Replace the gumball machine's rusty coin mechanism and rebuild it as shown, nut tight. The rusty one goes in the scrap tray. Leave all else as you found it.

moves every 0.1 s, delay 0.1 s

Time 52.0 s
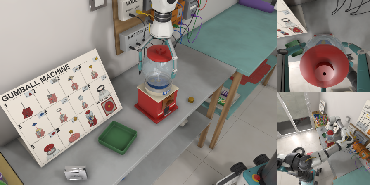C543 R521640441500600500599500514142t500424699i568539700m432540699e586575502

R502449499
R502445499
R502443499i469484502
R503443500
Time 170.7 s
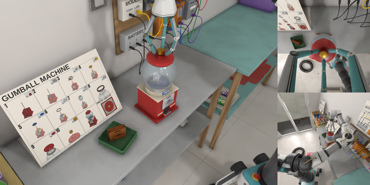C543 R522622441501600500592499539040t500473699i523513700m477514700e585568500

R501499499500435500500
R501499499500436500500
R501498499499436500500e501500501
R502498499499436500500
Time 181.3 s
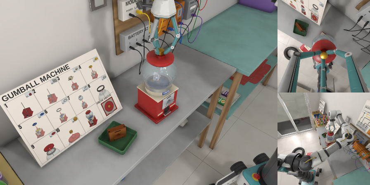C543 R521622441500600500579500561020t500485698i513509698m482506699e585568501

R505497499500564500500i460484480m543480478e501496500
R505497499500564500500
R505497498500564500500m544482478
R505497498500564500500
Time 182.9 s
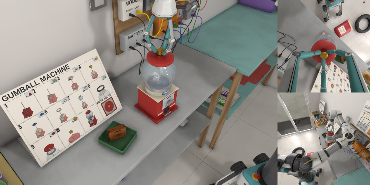C543 R522622441500600500447500415025t500483698i516509699m481509699e586566501

Rt500499500i501502500m498501500
Rt500495500i505504500m495503500
Rt500492501i506503500m496503500
Rm498503500
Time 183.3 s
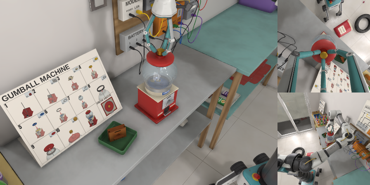C543 R522622441500600500447500415033t500479698i519512699m478511699e586566500

hold
hold
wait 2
R502499499500478500500
R502499499500456500500
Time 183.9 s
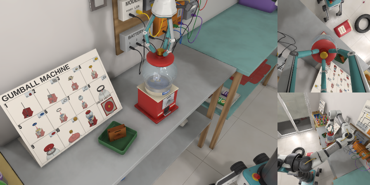C543 R522622441500600500448500414040t500474699i522513699m477513699e585566500

R501499499500441500500
R501498499500437501500e501499501
R501498499500436501500
R502498499500436501500
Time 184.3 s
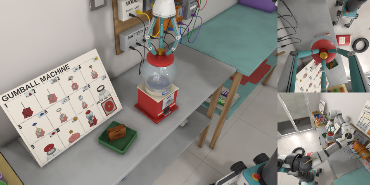C543 R521622441501600500507500400040t500474699i523513699m477513699e585567500

R502499500500436500500
R502499500501436500500
R502498499500436500500
R502498498500436500500
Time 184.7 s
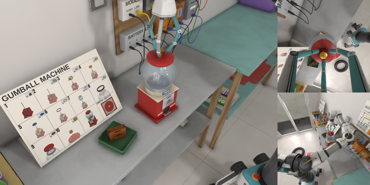C543 R521622441500600500583500444040t500474699i523513699m477513699e585567501

R502499499500436500500e500500500
R501499499500436500500
R501498499500436501500
R502498499500436500500
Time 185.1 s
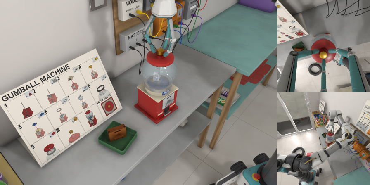C543 R522622441501600500599499512040t500474699i523513699m477513699e585567500

R502499500500436500500
R502499500500436500500
R501498499500436500500
R502498499500436500500e500499500
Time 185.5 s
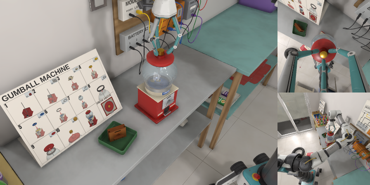C543 R522622441501600500552500585040t500474699i523513699m477513699e585569500

R502499499500436500500
R502499499500436500500
R502499500500436500500
R501498500500436500500
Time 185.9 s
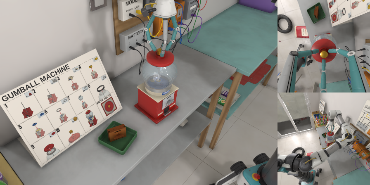C543 R522622441500600501474500597040t500474699i523513699m477513699e585568500

R501498499499436500500
R501498499499436500500
R502499499500436500500e500499500
R502499499500436500500t500501500i499499500m502499500
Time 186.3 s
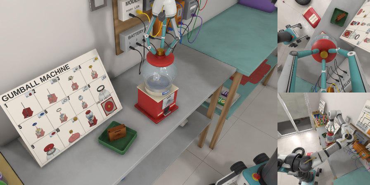C543 R521622441500600500412500548040t500474699i523513699m477513699e585569500

R502498499500436500500t500507500i494496500m507496500
R502498499500440500500t500511500i491495500m510495500
R501499499500458500500t500502499i497498499m504498499
Rt500511496i485491494m516491494
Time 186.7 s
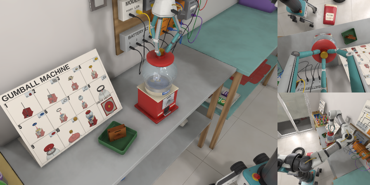C543 R522622441500600500402500481027t500481699i518510699m483510699e585569500

Rt500522491i470482486m531483485
R502498499500503500500t500525490i467480484m535481483
R502497499500522500500i467481484
R502497499500543500500t500524491i467480484m535481483
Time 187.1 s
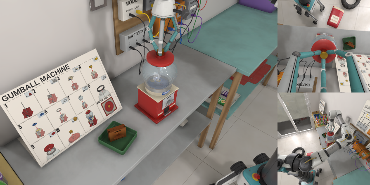C543 R521623441501600500406501467021t500484697i515509698m485508698e585570500

R502497499500558501500t500525490i465480483m535480482
R502497499500563501500i464480482m536480481e501497501
R502497499500564500500t500526490i463480482
R502497499500564500500t500527489i462480481m537479480
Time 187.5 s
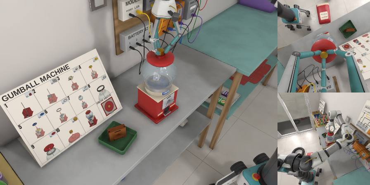C543 R521623441500600500407500536021t500484697i515508698m485508698e585569500

R502497499500564500500t500528489i461479480m538478480
R502496500500564500500
R502496500500565500500
R502496500500565500500e501498501
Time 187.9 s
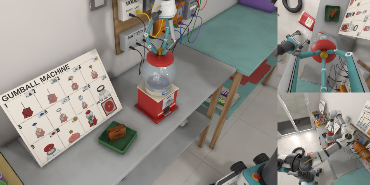C543 R521623441500600500452500588021t500484697i515508698m485508698e585569500

R502496500500564500500e501498501
R502496500500564500500e501498501
R503496500500564500500e501499501
R503496500500564501500i461480480e501498501
